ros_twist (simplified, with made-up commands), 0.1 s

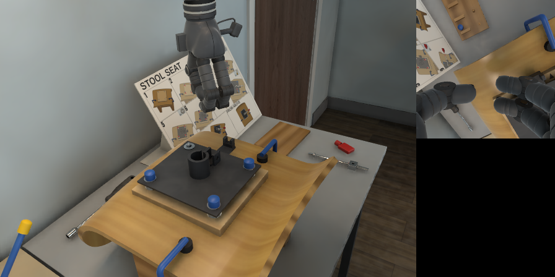R 429 -759 281, 0 1 -100, -11 99 1, 23, tips 0 -24 158, 15 22 160, -15 22 160. Base. Camera 601 -107 625, -21 -81 -54, -95 29 -7

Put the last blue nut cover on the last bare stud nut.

twist: {linear: {x: -0.143, y: -0.148, z: -0.092}, angular: {x: 0.00, y: 0.00, z: 0.00}}
gripper: {position: 0.023}
thumb: {thumb_x: 0.000, thumb_y: 0.000, thumb_z: 0.000}
index: {index_x: 0.000, index_y: 0.000, index_z: 0.000}
middle: {middle_x: 0.000, middle_y: 0.000, middle_z: 0.000}
cmd_vel: {linear: {x: 0.000, y: 0.000}, angular: {z: 0.00}}
